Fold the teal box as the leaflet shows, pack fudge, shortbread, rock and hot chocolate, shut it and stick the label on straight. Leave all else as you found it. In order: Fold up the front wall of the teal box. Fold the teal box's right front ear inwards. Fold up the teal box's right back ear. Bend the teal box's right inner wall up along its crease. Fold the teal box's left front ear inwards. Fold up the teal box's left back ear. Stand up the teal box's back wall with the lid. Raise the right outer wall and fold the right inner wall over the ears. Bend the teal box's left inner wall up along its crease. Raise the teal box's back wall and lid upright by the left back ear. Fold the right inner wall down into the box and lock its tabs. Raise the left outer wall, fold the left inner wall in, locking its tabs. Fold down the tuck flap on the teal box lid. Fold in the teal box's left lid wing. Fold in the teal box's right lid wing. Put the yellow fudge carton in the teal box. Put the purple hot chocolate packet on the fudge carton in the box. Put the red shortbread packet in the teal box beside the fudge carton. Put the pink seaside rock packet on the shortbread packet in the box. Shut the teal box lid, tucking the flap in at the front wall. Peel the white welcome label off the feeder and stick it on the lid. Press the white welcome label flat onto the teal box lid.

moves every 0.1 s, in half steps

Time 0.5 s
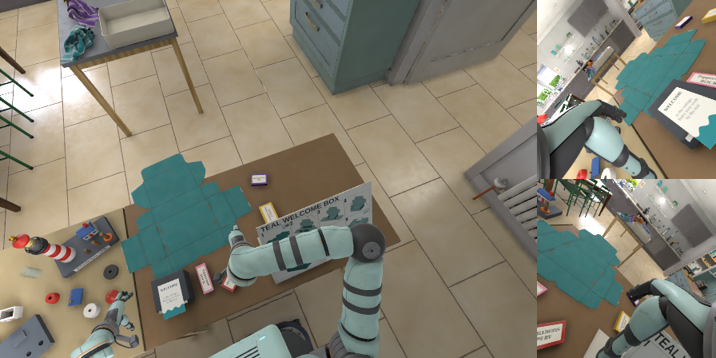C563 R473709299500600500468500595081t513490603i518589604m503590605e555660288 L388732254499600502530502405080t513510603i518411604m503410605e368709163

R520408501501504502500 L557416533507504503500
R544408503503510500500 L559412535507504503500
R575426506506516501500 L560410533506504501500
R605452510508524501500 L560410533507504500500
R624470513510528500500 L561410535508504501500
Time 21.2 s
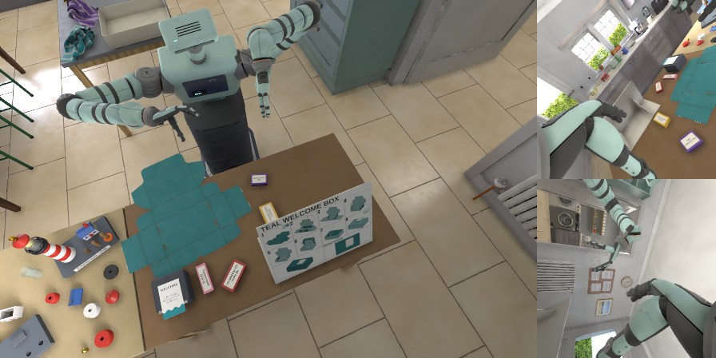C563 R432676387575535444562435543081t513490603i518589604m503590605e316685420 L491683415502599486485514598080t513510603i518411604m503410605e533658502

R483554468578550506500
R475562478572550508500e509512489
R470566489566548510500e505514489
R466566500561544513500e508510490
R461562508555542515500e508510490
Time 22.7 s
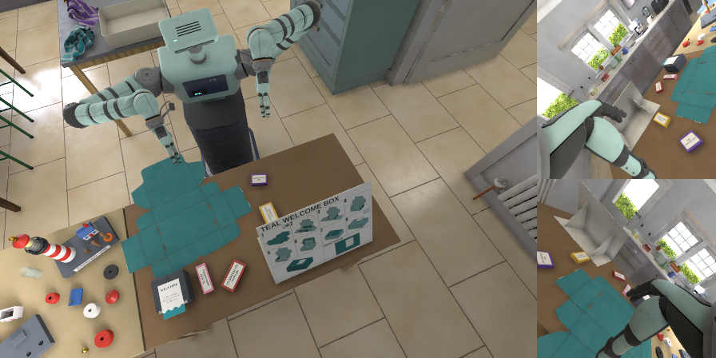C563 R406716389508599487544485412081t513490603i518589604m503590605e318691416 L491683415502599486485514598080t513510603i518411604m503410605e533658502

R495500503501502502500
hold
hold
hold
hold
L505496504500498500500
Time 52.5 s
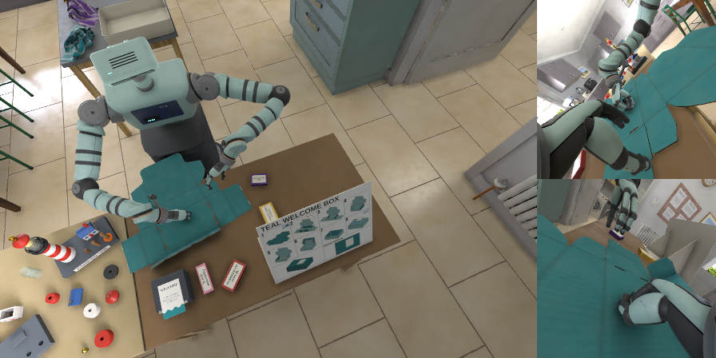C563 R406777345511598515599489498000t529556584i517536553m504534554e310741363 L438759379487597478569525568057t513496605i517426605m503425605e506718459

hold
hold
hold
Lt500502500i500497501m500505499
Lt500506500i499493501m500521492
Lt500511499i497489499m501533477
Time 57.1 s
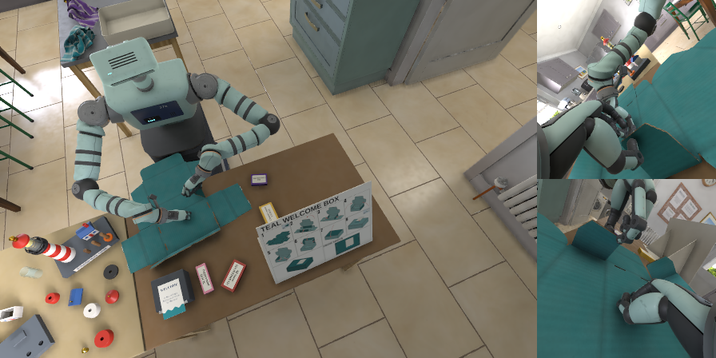C563 R405777345511598515599489498000t529557583i517536553m504534554e310741363 L413761365487597479569524568013t516478590i514441591m505464563e495732433

L469522480t499504502
Rt496497503 L473528482t499503501
L478532486
L482532488t499501500
L487530492
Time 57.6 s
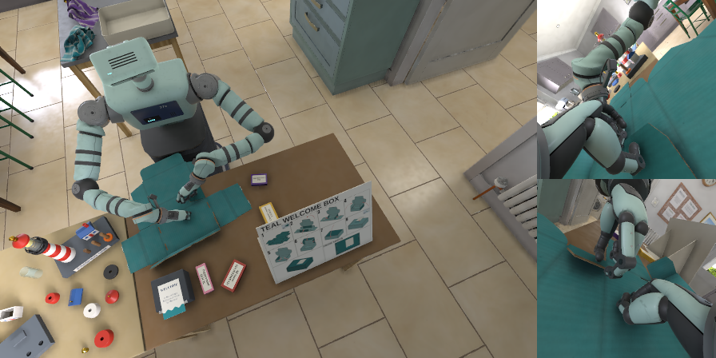C563 R405777345511598515599489498000t529556583i517536553m504534554e310741363 L407769361487597479569524568017t514482592i514441591m505464563e489740428

L492528496t499500500
L498524497
L500516497t500499499
Rt496498503 L500512497
Rt496498503 L500508497t500499501
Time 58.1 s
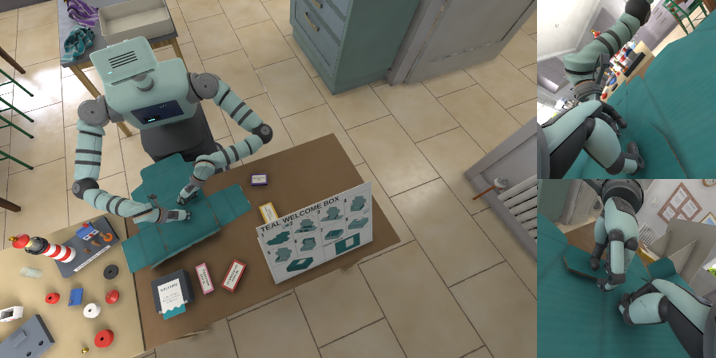C563 R405777345511598515599489498000t528556583i517536553m504534554e310741363 L406772361487597479569524568015t514480589i514441591m505464563e487743428

L500488497
L499464496
L500436497
L506420501500498500500
L534424503500494500500
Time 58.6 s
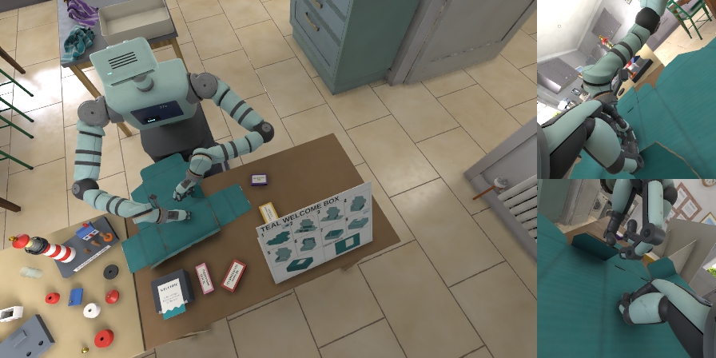C563 R405777345511598515599489498000t529557583i517536553m504534554e310741363 L407758361487597479568524569015t514480591i514441591m505464563e489735425

L567442504499490498500
L595468506499484498500
L615490507498480497500t500500499
L625502507498478497500
L625508507498480497500
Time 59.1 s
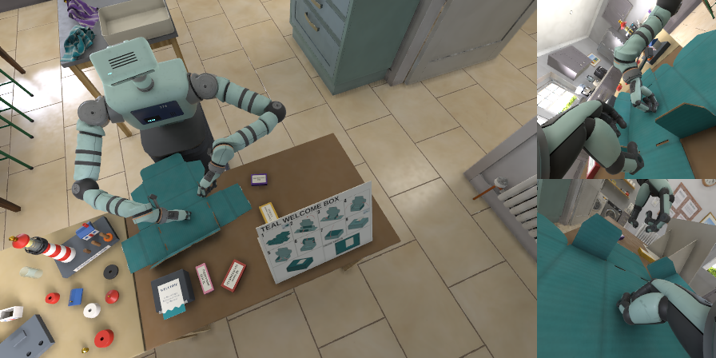C563 R405777345511598515599489498000t529556583i517536553m504534554e310741363 L436752363493597475556524579015t514480590i514441591m505464563e501724442

L621520505498486497500
L617532506499490498500
L609540506
L599544506
L578538504
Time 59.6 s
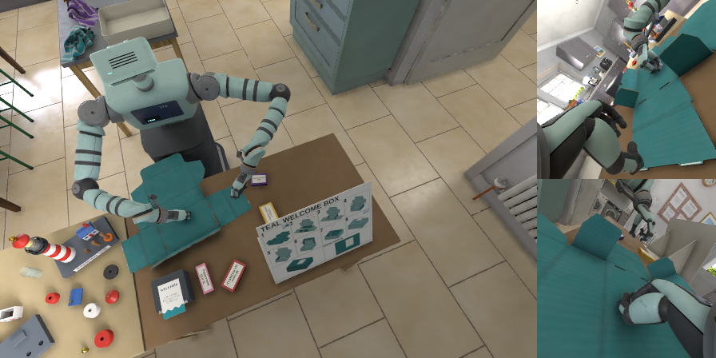C563 R405777345511598515599489498000t529556583i517536553m504534554e310741363 L465762364495596474551525582015t514480590i514441591m505464563e506717461

L554526501
Rt495498503 L527512500
L509504499
hold
hold
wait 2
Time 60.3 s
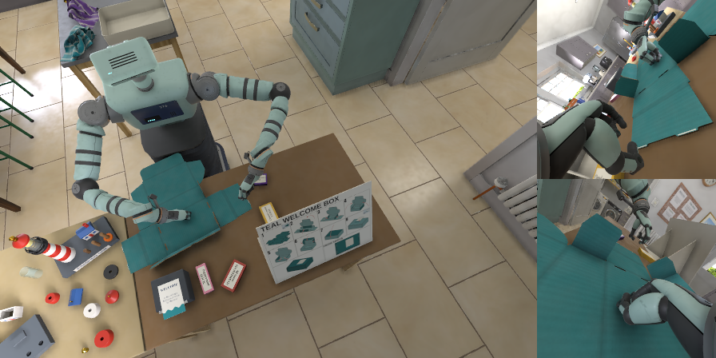C563 R405777345511598515599489498000t529556583i517536553m504534554e310741363 L471765364496596474551525582015t514480590i514441591m505464563e506718463

L499500498
hold
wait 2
L497516500
L496534498
L495542496
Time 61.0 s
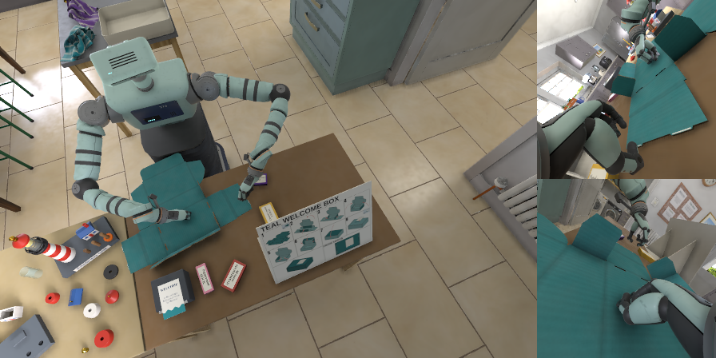C563 R405777345511598515599489498000t529556583i517536553m504534554e310741363 L470767364496596474552525582015t514480590i514441591m505464563e506720462

L495540496
L494532495
L493520493
L490508492
L486506490
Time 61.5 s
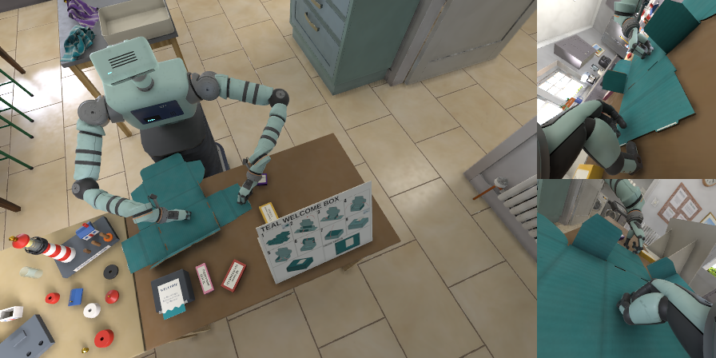C563 R405777345511598515599489498000t528556583i517536553m504534554e310741363 L468775363496596474551524582015t513480589i514441591m505464563e505725460

L485506489t502501501
Rt496498503 L486504490500500500500t502501502
L489498491
L490492492t504499501
Rt497499502 L490488492t505497500
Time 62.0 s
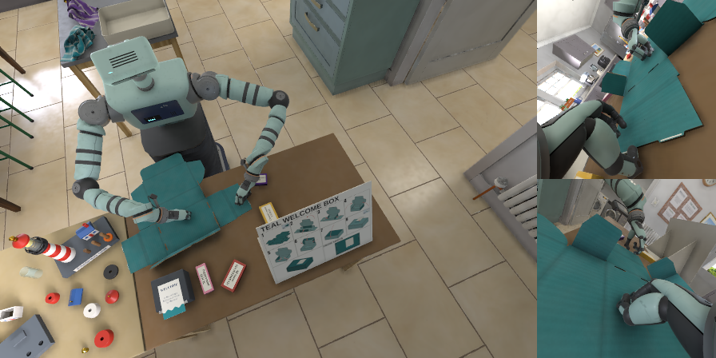C563 R406777345511598515599489498000t528556584i517536553m504534554e310741363 L466774362496597474552524582018t511483592i514441591m505464563e505725459

Rt497500502 L491482494
L491476494t506494497
L487474492t507492496
L483470490
L476468487t508490495
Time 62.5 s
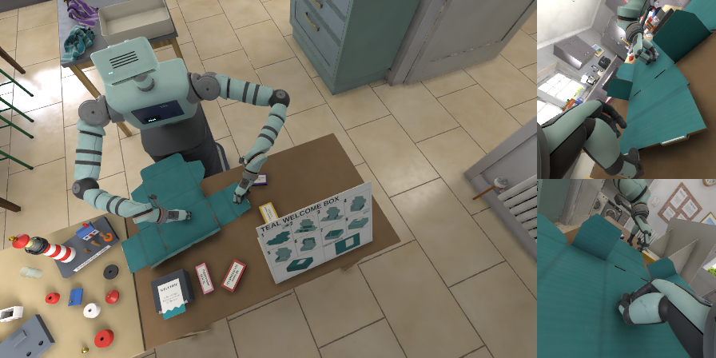C563 R406777345511598515599489498000t529556584i517536553m504534554e310741363 L465768361497596474552524582020t511486592i514441591m505464563e505723458

L471470484t508489495
Rt496500502 L463472479t509488495
L458478476
L457488474t509491498
L457496474t508495500
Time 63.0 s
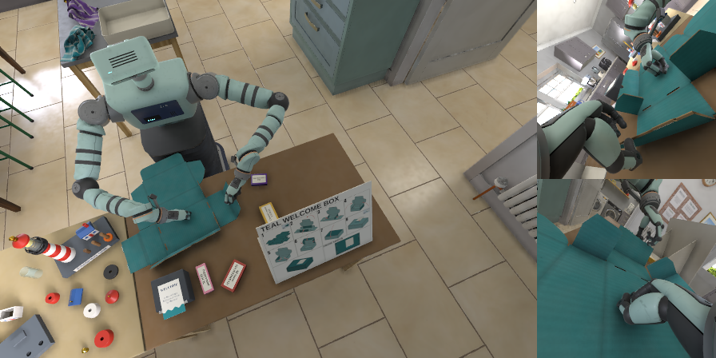C563 R405777345511598515599489498000t528557583i517536553m504534554e310741363 L457759357496596474552524582009t515474585i514441591m505464563e504722451

L461500476t506499503
Rt497498503 L471500484t503504505
L482500488t501506505
Rt496498503 L491500494t500506504
Lt500506503
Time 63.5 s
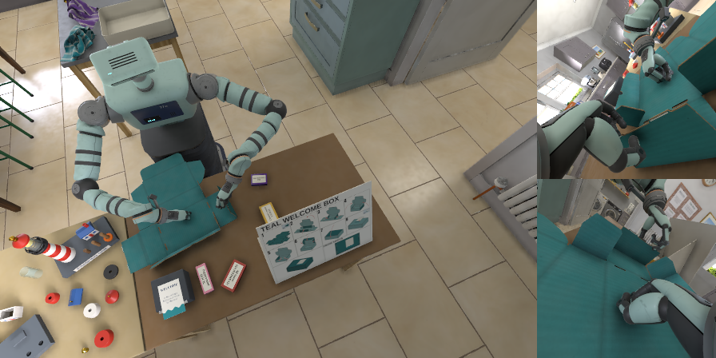C563 R405777345511598515599489498000t529557583i517536553m504534554e310741363 L450759353496596474552524582011t520476589i514441591m505464563e502725445

Rt496498503 Lt499505502
Lt498503501
Lt497502500
Lt496501500
Rt496497503 Lt496500500
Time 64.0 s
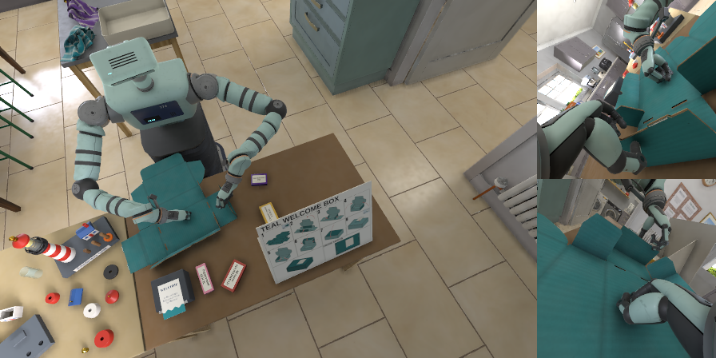C563 R405777345511598515599489498000t529557583i517536553m504534554e310741363 L450759353496596474552524582017t517482591i514441591m505464563e502725445

Lt496499499
hold
Lt499498499
Rt496498503
hold
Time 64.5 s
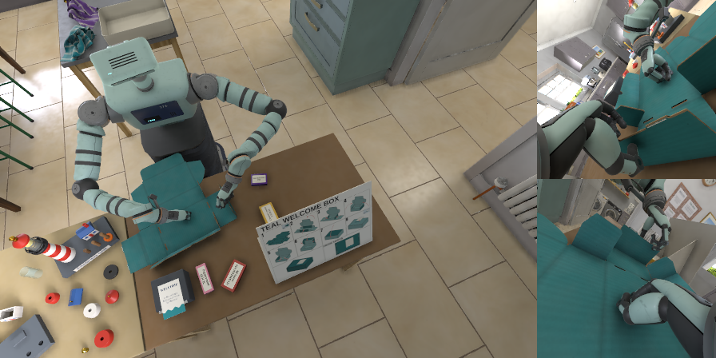C563 R405777345511598515599489498000t529556583i517536553m504534554e310741363 L450759353496596474552524582016t513482591i514441591m505464563e502725445

L500492497t501498499
L500478497
L500458500502502499500t501498499
L497438500502504499500t501498500
L493440497508512497500
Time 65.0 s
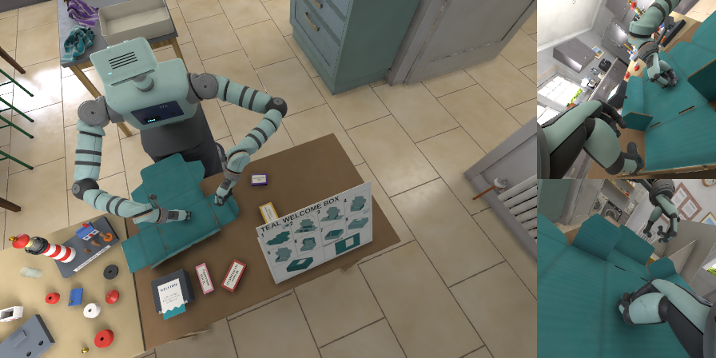C563 R405777345511598515599489498000t529556583i517536553m504534554e310741363 L450752353496597474553524582015t513480590i514441591m505464563e503720444

L484458494517530493500t501500500
L477476492525542490500t500501500
L474488494527544490500
L475492496523542491500
Rt496497504 L480492497517534493500
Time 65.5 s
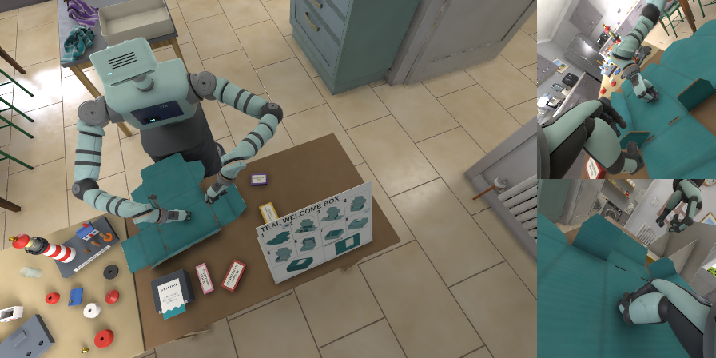C563 R405777345511598515599489498000t529557583i517536553m504534554e310741363 L444744353499600495580504560015t514480590i514441591m505464563e497714430

L489494498514520495500
L496498498506508498500
hold
L502500499500500500500
hold
Rt496496505
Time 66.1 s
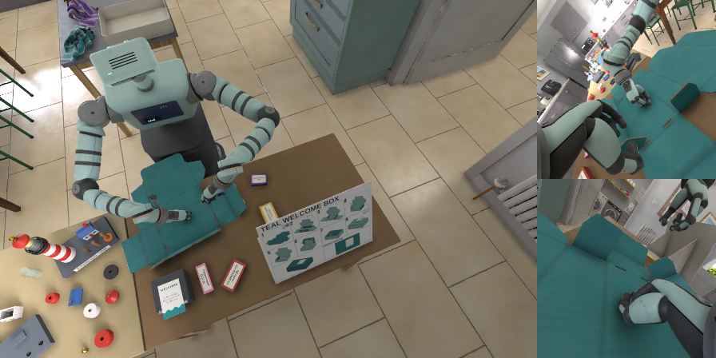C563 R405777345511598515599489498000t528557583i517536553m504534554e310741363 L442743352502600501585498552015t514480590i514441591m505464563e495713426

hold
Lt500500501i500499501
Rt496497503 Lt501504506i499494508m500499508
Lt500514513i500483513m499494525
Lt502525512i502478511m498471539
Lt501525507i504478504m499454533
Rt497497504 Lt499516501i504487500m499458517
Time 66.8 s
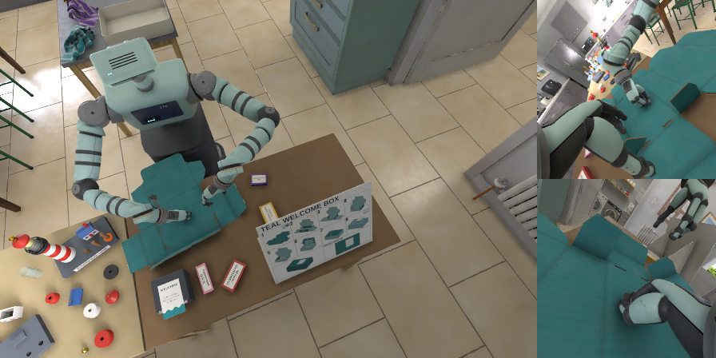C563 R406777345511598515599489498000t528557582i517536553m504534554e310741363 L442743352502600501585498552071t515506604i516413605m503430605e495713426

Lt497507499m500472503
Lt498503499m500487499
Rt497496504
hold
R500510503 Lt500496501i500505501m500505500
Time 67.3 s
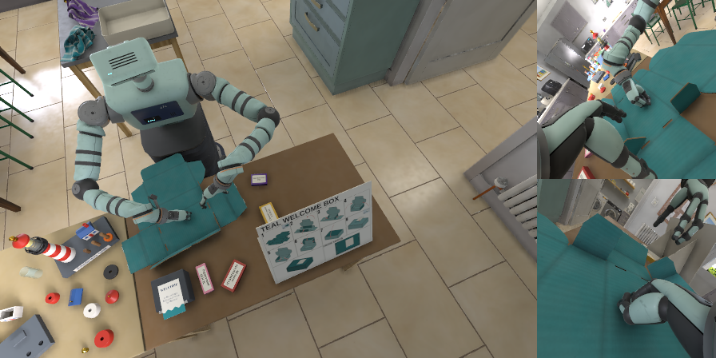C563 R406777345511598515599489498000t528557582i517536553m504534554e310741363 L442743352501600501585498552080t513511603i518411604m503411605e495713426

R500486503
R500454500 Lt500495501i500505501m500505500
R498418501t500499502 Lt500492501i500504501m500501500
R496400505t502501500 L488496501t500498500i500501500m500501500
R498398504 L470502489
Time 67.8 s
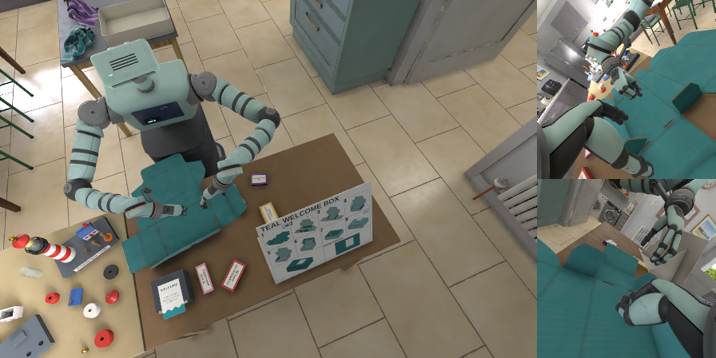C563 R406763345510598515599490498000t527553587i517536553m504534554e309733360 L442743352501600501585498553072t513502605i518418606m503416605e495713425

R495410482501508504500t502502499 L449508470
R484434445501524509500t501501499 L428512453
R473462414500536514500 L416516447
R470488394498546518500 L414522451
R465502385498552521500 L432534462
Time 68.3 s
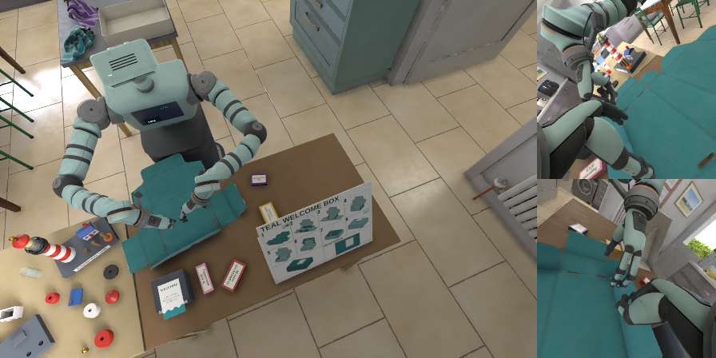C563 R400748324502599513595502468000t529554586i517536553m504534554e311718356 L421748339501600501585498552074t513504604i518417605m503417605e482715410

R466508382498554521500 L465552481
R467510384498552521500 L490564497
R468510385498550521500 L501568502
R472508395497546520500 L501566502
R476506417494538516500 L500556503
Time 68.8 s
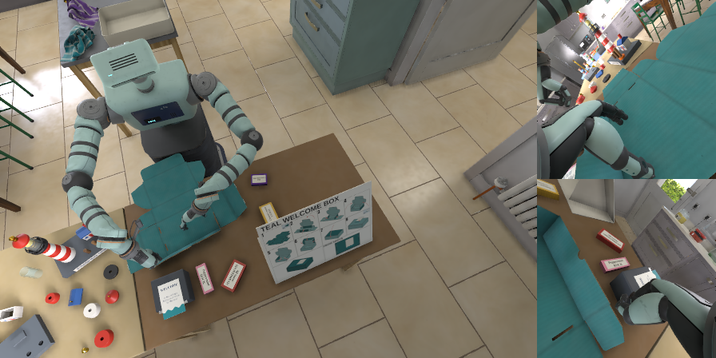C563 R391751293490598516569518430000t529554586i517536553m504534554e325711355 L419766337501600501585498552074t513504604i518417605m503417605e477725409

R482504447495526511500 L498544504
R489502478496512505500 L498530504
R496500498 L500520503
R498500504498500501500 L500520503
L501522502
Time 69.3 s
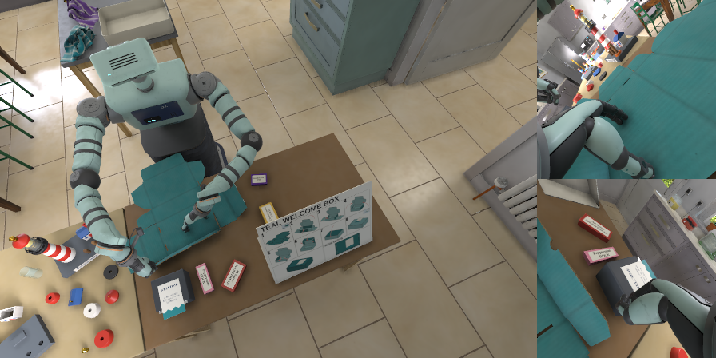C563 R389751288488598515563519424000t529554586i517536553m504534554e333709356 L418772337500600499585500553074t513504604i518417605m503417604e476730410

L501522502
Lt499500500m501500502
Lm501499502
hold
Lm501499503
hold
R500498500
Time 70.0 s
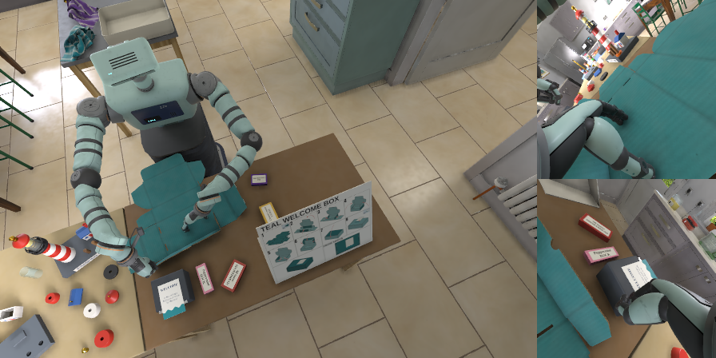C563 R389751289488598515563519424000t529554586i517536553m504534554e334709356 L418772337499600499585501553074t513505604i518417605m503418604e476731410

Lm500498503
R500500500
hold
Lt498499501m500497503
hold
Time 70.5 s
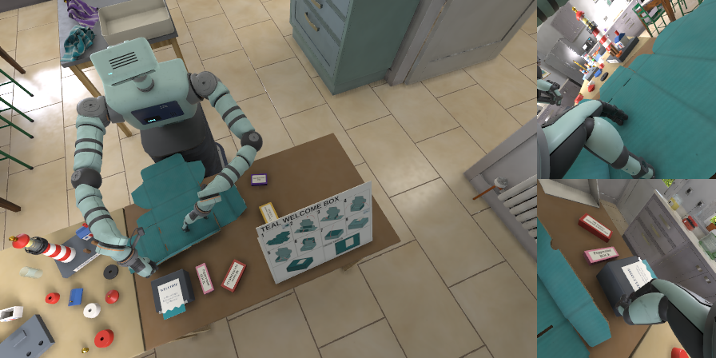C563 R389751289488598515563519424000t529554586i517536553m504534554e334709357 L418772337499600498585502553074t513505605i518417605m503418605e477731410

Rt500497504i500496509m500499503
Rt499482514i500498532m500500517 Lm501496502
Rt495459520i501522549m500519543
Rt489448514i501555542m499546547
Rt486454504i501551522m499554532 Lt499500499
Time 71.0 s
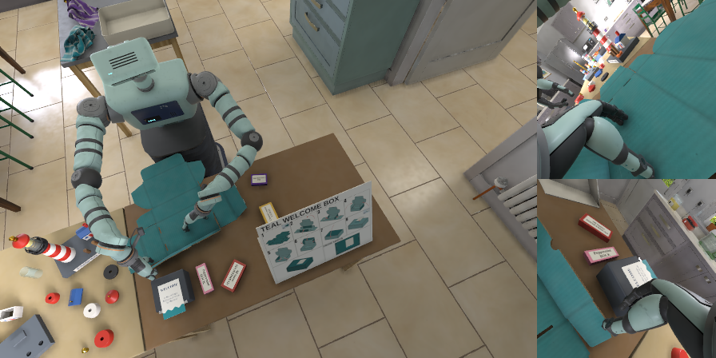C563 R389751289488598515563519424041t522510607i518568608m504560602e334709357 L418772337499600498585502553074t513504605i518417605m504418606e477731410

Rt488471497i500532501m499540510 Lm500495501
Ri499513497m500519500
Ri499511496m500513498 Lt499499499
Ri500505498m500514498
Rt499499500m500516498
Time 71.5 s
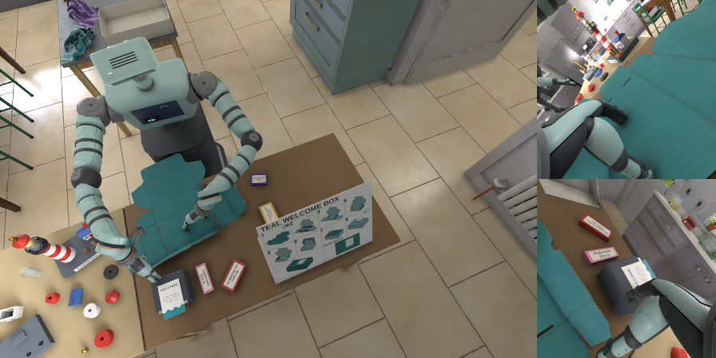C563 R389751289488598515563519424081t513490603i517587605m504582606e334709357 L418772337499600498585502553075t512505604i518417605m503417605e477731410

Rm500515497
Ri500503499m500511498 Lt499499501
Rt500506501i500499500m500502499
R493512505t500511501i500493500m500490501 Lt500499501m501495502
R486524512t500513501i500489500m500485501 L501522502
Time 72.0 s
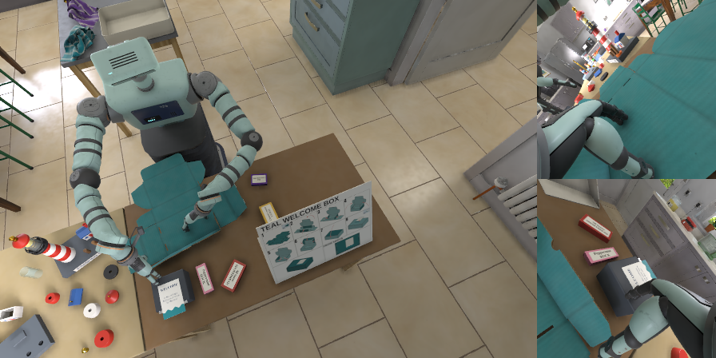C563 R389751289489598513563518424078t513498605i517581606m503595603e333709356 L418772337499600498585502553074t513504604i518417605m504417605e476731410

R479544522t500505500
R475566530t500505500i500498499
R473584534i500498500
R471600532t500504500i500497500m503482509 Lm501497501
R467600530t500517499i500488500m504470513 Lt501502500m502498501
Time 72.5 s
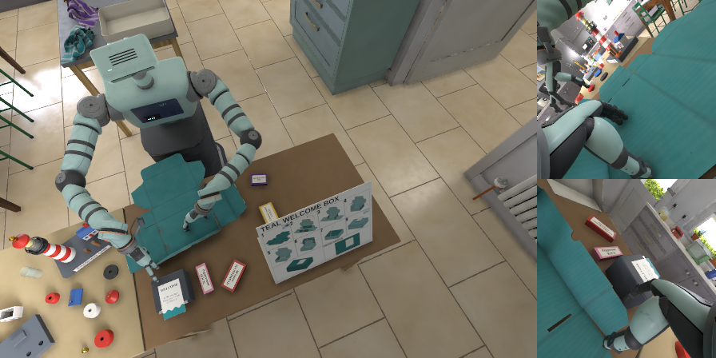C563 R384758297496600503563505423081t513505605i518574605m497625583e315716356 L418771338500600498585502553074t511503605i518417605m501415606e476731410

R501510487503500500500t501529495i500481498m505461518 L502508489503500500500
R509498479504500502500t501522497i500486499m505454527 Lt502502500m504499501
Rt500500501i500501501m503466516
R491524509515500511500t499479503i500515502m503472510 Lm500498500
R493522505t499475502i500517500
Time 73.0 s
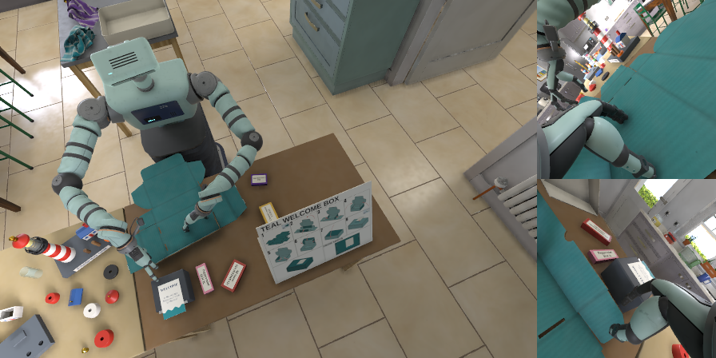C563 R386757295499600498563499423064t513515605i518569606m500613594e311717356 L419772337499600498584502553076t514505605i518417605m505415606e477731410

Ri500511499m504464510 Lt498501500m500497500
Rt500494499i500503499m504461511 Lt498494501i500504501m499500500
R496516505i500499500m503468511 L500510500t498488501i500508501m499503500
R496504505t500501500m503465510 L500514500t499481501i500512501m499505500
R498490504m503466510 L500518500
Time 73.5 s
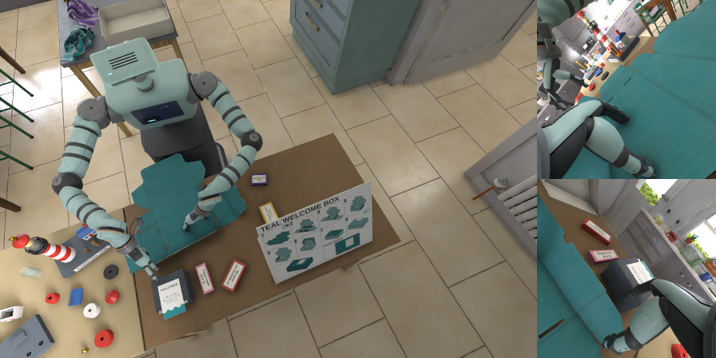C563 R386755295498600500563502423073t513504604i518574605m502604599e312716356 L419772337499600499585502553071t514503605i518422606m504416605e477731410

R498480501 L500524500t499483502i500506501
R500472500m501482503 Lt499488501i500503500
R503468498m500494500 L501526502t499492500i500500501m499502500
R503478498t500501500m500499500 Lt499495500i500499500m499500500
Rt501500500m500497500 Lt499497500i500498499
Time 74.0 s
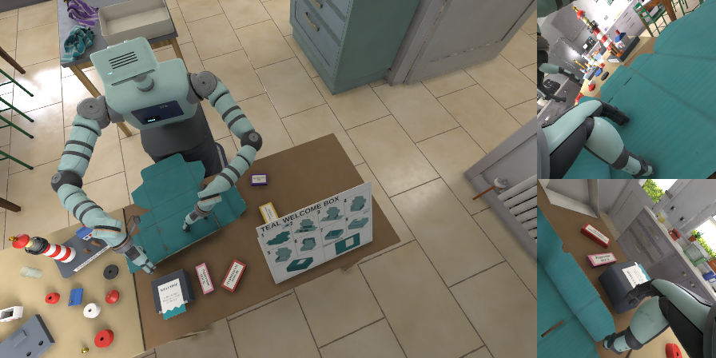C563 R386748295495600504563506423059t513505605i518574605m504577605e315712355 L418771337499600499585502553069t514502605i517423606m503418605e476731410

R499506498500500500500t500499500 L499500498i500497499
Rt500499500m500497500 L500500497500500500500
Lm500501500
hold
hold
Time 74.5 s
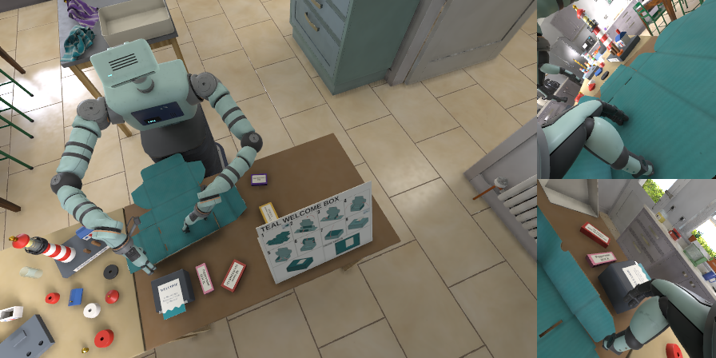C563 R386749295496600504563506423058t513504605i518574605m504574605e314712355 L418771336499600499585501553069t514501605i517420606m503418605e477730410

R499508496506500505500 L500506503t499499500
R500520490513500508500 L500512503t499503500i500497500m500499501
R500534493514500510500 L501518502t499504500
R497544500512500511500 L502522503m500498501
R496540505507500507500 Lm501496500
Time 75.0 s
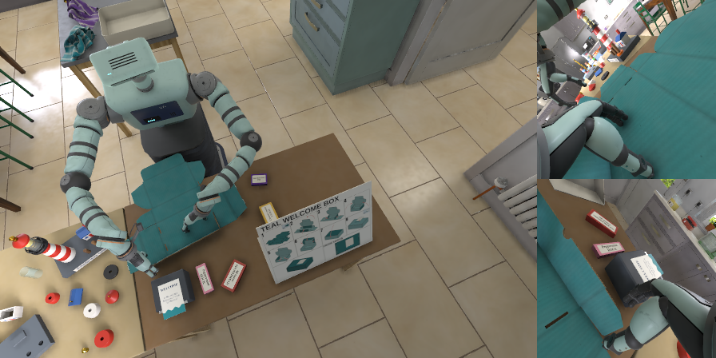C563 R385756294489598514563518424058t513504605i518574605m504574605e322713355 L418772336499600498584502554071t513503605i517417606m503420605e476731410

R496530505 L504524502t500504499
R498518504
Lm501495501
Lt499503499m501494501
Lm501493501
R501502502
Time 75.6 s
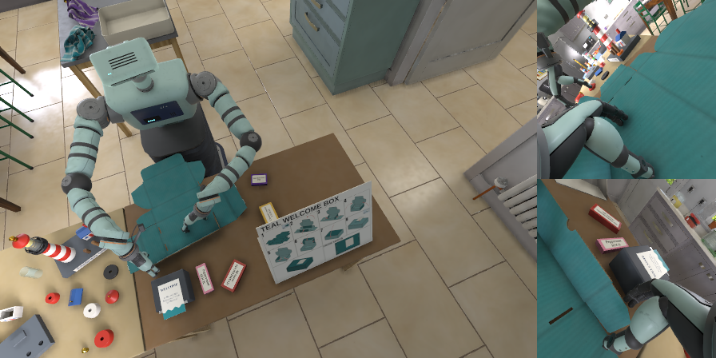C563 R384760294488598515562519424058t513504605i518574605m504574605e321716356 L418772336499600498584501554073t513504605i517417606m503420605e476731410

R497516510 Lt499504499m501492501
R492530516
R485536523 Lt499504498m501491501
R481536528
R476522529 Lm501490500
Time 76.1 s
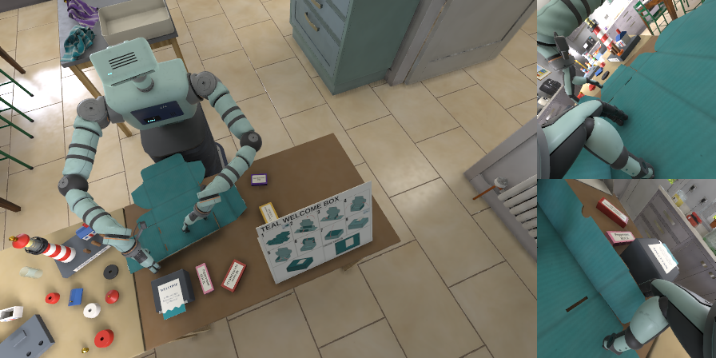C563 R382767299488598514562519424058t513504605i518574605m504574605e314720356 L418772336499600498584502554073t513504604i517417606m504419605e476731410

R474506528 Lt499504499
R477498531 Lm501490500
R484496536
R492496547497500495500
R501496558490500490500 Lm500493501
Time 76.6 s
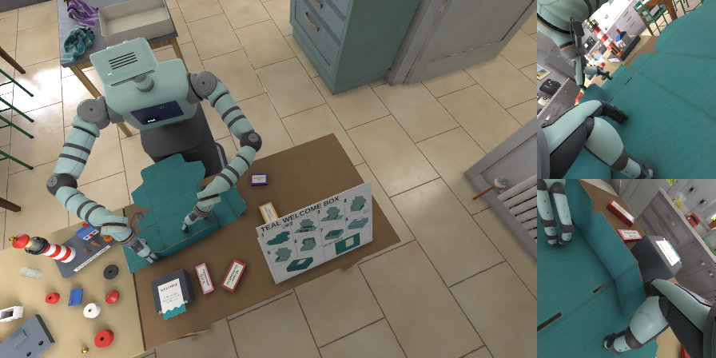C563 R376768309489599513563517424058t513504605i517575605m504574605e302720358 L418772336499600498584502554076t513505604i517417606m504415605e476731410

R515498560484500487500
R531502561481500484500 Lm499495501
R545504554480500482500i501498500
R554506542480498482500 Lt499503500
R564506521485498486500 Lm500496500
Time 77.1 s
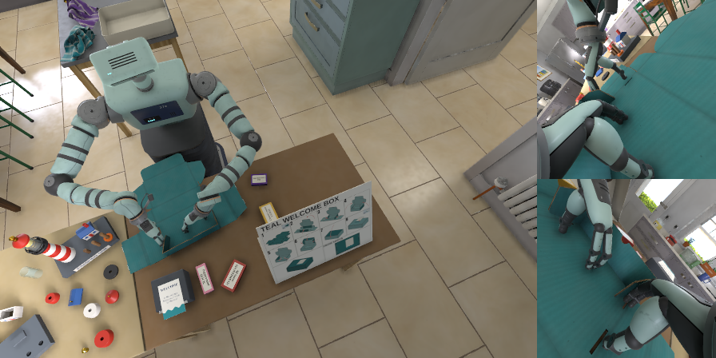C563 R386769324504600494563493423057t513504605i518573605m504574605e296726361 L418772336499600498584502554076t512505604i517417606m504415605e476731410

R564504501489500491500e546520492 Lt500502500
R554502486494500495500
R539500482i500501500 Lm500496501
R521500488
R507500495m500501500 Lm499497501
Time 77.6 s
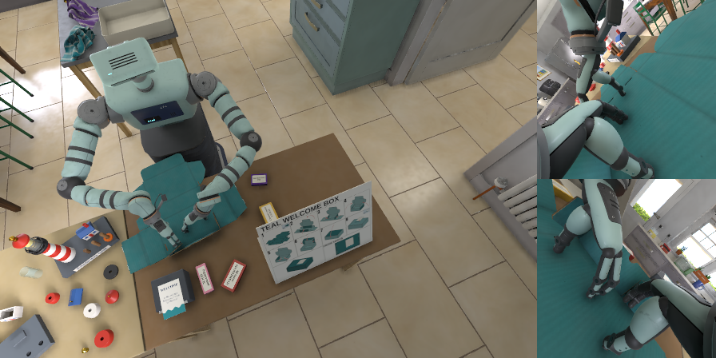C563 R398769322509599489563486423057t513504605i518573605m503573605e306729359 L418772336499600498584502554075t513504604i517417606m504415605e476731410

Ri500501500
Lt500502500m499498501
hold
Rm500502500
Lm500499501
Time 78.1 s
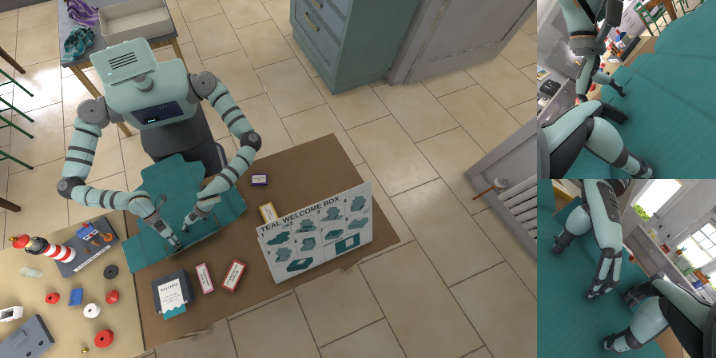C563 R398769321509599489563486423058t513504605i518574605m503574605e306729359 L418772336499600498584502553075t512504605i517417606m503415605e476731410

Rm500502501
hold
R503500498
hold
Lm499500500
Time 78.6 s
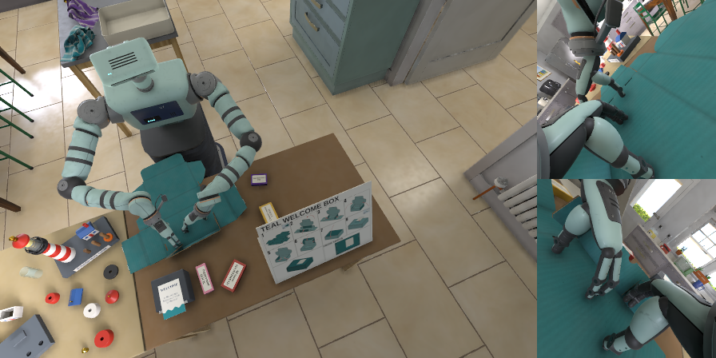C563 R398769321509599489563486423058t513504605i518574605m503575606e306729359 L418772336499600498584502553075t513504605i517417606m504416605e476731410

hold
Rm500500499
R502492499501500502500 Lm500500501
R499476498505500504500
R498456497506500505500 Lm500501501
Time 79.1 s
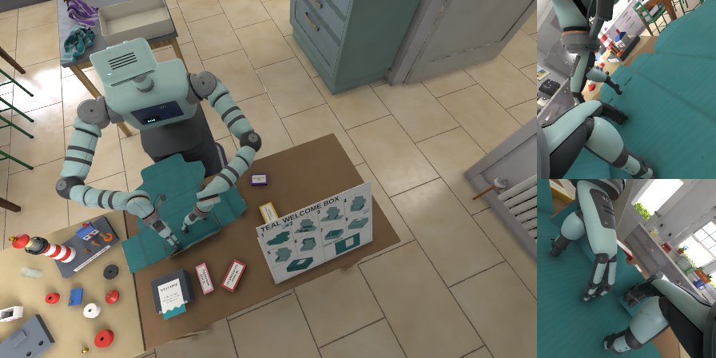C563 R397766321507599491563489423058t513504605i518574605m504574605e307727359 L418772336499600498585502553075t513505605i517417606m503416605e476731410

R498436494507500507500
R491428491505494504500 Li501500499
R482430495500484500500
R468450503493470497500 Lm500502502
R449478511489456495500
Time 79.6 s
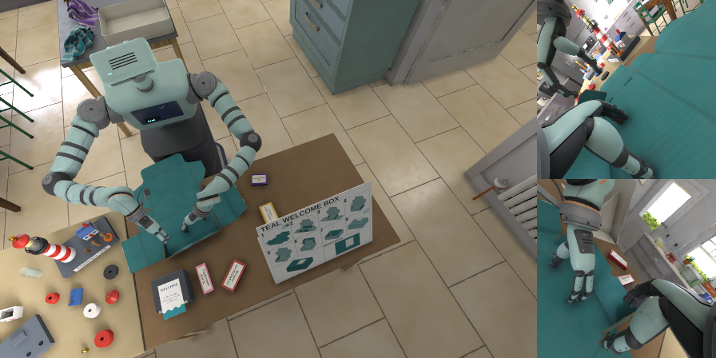C563 R391750321508599491575488435058t513504605i518574605m503575605e301717358 L418772336499600498585502553075t513505605i518417605m503416605e476731410

R438496517488446494500 Li500500501
R435502516488444494500
R431506517488444494500 Lt501501499
R422514521488446494500 Lm500502501
R416524523492460496500
